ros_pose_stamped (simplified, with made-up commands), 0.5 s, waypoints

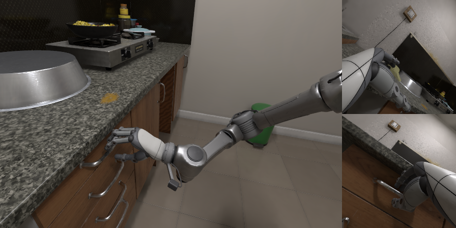R 724 -65 30, 89 8 -45, 45 4 89, 28, tips 15 28 134, 25 73 135, 6 73 135, -11 73 132. L 596 322 247, 32 -95 -2, -89 -29 -35, 104, tips 9 10 133, 25 -112 135, 7 -113 135, -11 -113 131. Camera 481 289 399, 19 -85 -50, -97 -24 5
right_pose: {position: {x: 0.7245, y: -0.0655, z: 0.0299}, orientation: {x: 0.574, y: 0.630, z: 0.386, w: 0.354}}
right_gripper: {position: 0.0283}
right_thumb: {thumb_x: 0.0149, thumb_y: 0.0284, thumb_z: 0.1339}
right_index: {index_x: 0.0253, index_y: 0.0727, index_z: 0.1354}
right_middle: {middle_x: 0.0063, middle_y: 0.0730, middle_z: 0.1350}
right_ring: {ring_x: -0.0114, ring_y: 0.0729, ring_z: 0.1318}
left_pose: {position: {x: 0.5961, y: 0.3215, z: 0.2468}, orientation: {x: 0.497, y: -0.512, z: 0.632, w: 0.302}}
left_gripper: {position: 0.1037}
left_thumb: {thumb_x: 0.0088, thumb_y: 0.0099, thumb_z: 0.1331}
left_index: {index_x: 0.0249, index_y: -0.1125, index_z: 0.1348}
left_middle: {middle_x: 0.0065, middle_y: -0.1125, middle_z: 0.1353}
left_ring: {ring_x: -0.0114, ring_y: -0.1132, ring_z: 0.1313}

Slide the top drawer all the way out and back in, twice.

right_pose: {position: {x: 0.6407, y: -0.0654, z: 0.0490}, orientation: {x: 0.574, y: 0.629, z: 0.386, w: 0.354}}
right_gripper: {position: 0.0545}
right_thumb: {thumb_x: 0.0124, thumb_y: 0.0139, thumb_z: 0.1340}
right_index: {index_x: 0.0253, index_y: 0.0875, index_z: 0.1354}
right_middle: {middle_x: 0.0063, middle_y: 0.0878, middle_z: 0.1350}
right_ring: {ring_x: -0.0114, ring_y: 0.0881, ring_z: 0.1308}
left_pose: {position: {x: 0.5960, y: 0.3214, z: 0.2470}, orientation: {x: 0.498, y: -0.512, z: 0.632, w: 0.302}}
